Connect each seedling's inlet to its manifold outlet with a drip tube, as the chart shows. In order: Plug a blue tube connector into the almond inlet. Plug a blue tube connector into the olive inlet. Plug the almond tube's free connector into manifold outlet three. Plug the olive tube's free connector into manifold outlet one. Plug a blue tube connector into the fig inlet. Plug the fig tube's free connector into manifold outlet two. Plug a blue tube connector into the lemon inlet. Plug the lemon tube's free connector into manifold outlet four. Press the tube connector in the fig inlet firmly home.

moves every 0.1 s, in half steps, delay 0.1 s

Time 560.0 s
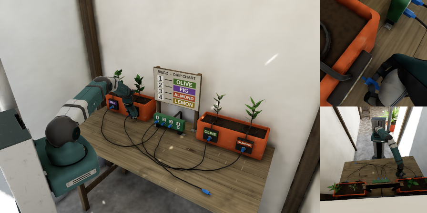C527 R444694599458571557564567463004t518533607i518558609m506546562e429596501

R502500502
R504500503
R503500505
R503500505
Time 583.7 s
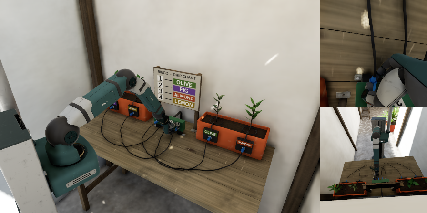C527 R528694550581536547454588513002t524533607i518556609m507545563e462581481

R512494514
R512492512
R510490512
R506490509
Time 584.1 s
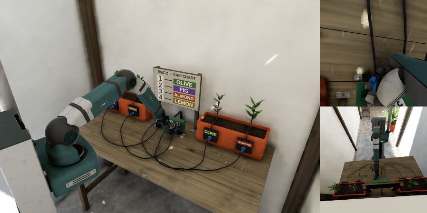C527 R528694551581536547454588513002t524533607i518556609m507545563e462581481

R503492507
R501492504
R500492502
hold
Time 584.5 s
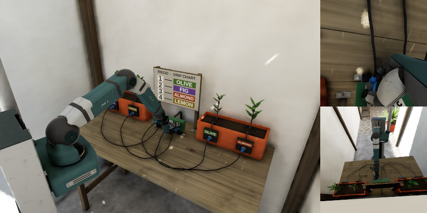C527 R528694550581535547454588513002t524533607i518556609m507545563e462581481

hold
R500494500498498500500
R498494498496496501500
R500494502
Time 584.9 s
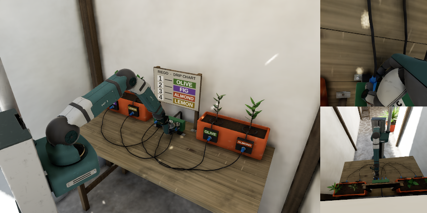C527 R527694550580536548454588512002t524533607i518556609m507545563e462581481

R503494507
R504494511
R506492513
R507490516
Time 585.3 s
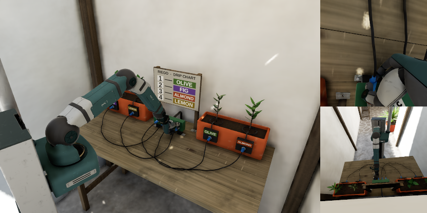C527 R527694550580537547453588510002t524533607i518556609m507545563e462581481

R509490516
R507492518
R505494517
R504496513
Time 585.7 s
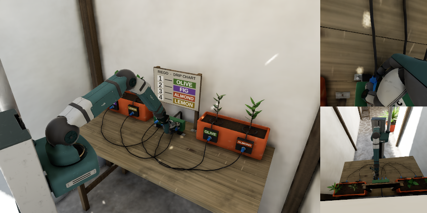C527 R528694551580537548453588510002t524533607i518556609m507545563e462582481

R508498512
R510496510500500498500
R511494508
R505494505
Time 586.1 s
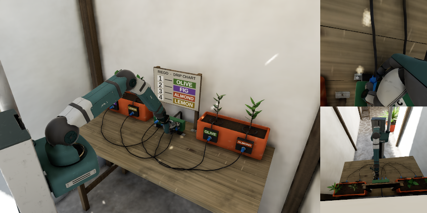C527 R528694551580537548453588510002t524533607i518556609m507545563e462582481

R502494502
R496494497
R493494493
hold
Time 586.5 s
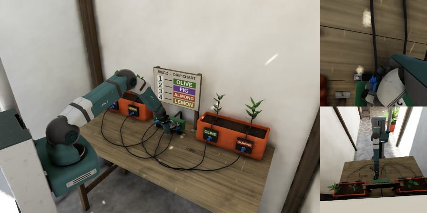C527 R528694551580537548453588510002t524533607i518556609m507545563e462581481

hold
R495496495t498523484i506475481m500500499
hold
hold
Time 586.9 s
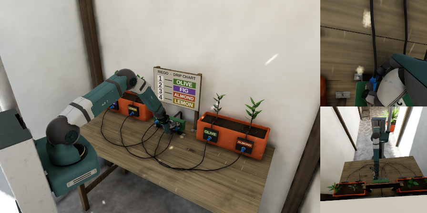C527 R528693551580537548453588510002t523533607i518556610m507545563e462581481

R498496500
R501496504
R502494509
R504494511
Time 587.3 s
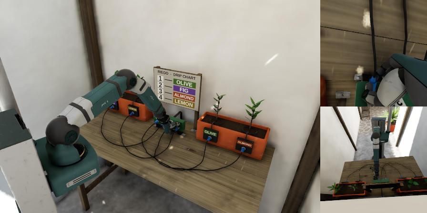C527 R528694551580537548453588510002t523533607i518556610m507545562e462581481

R506494511
hold
R503494507
R500494502
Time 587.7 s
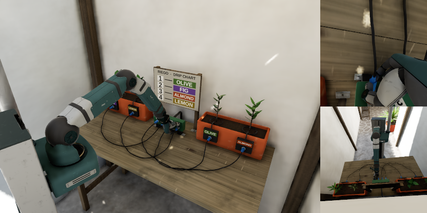C527 R528694551580537548453588510002t524533607i518556610m507545562e462582481

hold
hold
R500496502t499523485i506477482
Rt498517489i504483487m500500503
Rt497504496i501498495m500499506
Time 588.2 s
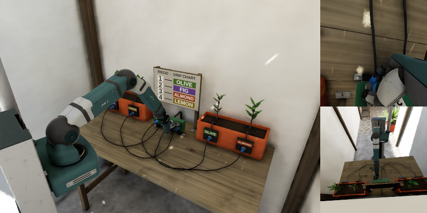C527 R528694551580537548453588510002t524533607i518556610m507545562e462581481

Rt495495500i499509498m500497509
Rt495493501i499511498m500499506
Rt495492502i499511500m500500505
Rt496496500i499505500m499502506
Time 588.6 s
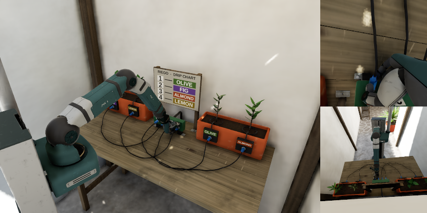C527 R528693551580537548453588510008t520530607i518563607m507542570e462581481

Rt498500499m499502506
R497498495500500500500t499500498m499501505
R475486479t500500499m500501503
R459470460500498500500
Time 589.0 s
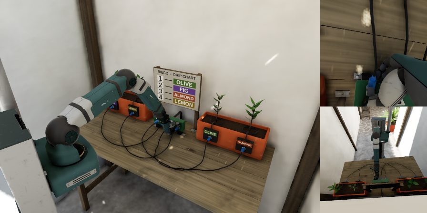C527 R527693551580537548454588510015t517526606i517568607m506544577e461579481

R466450439500502500500
R487438426500506500500
R490432423500508500500m500500498
R478432423500506500500
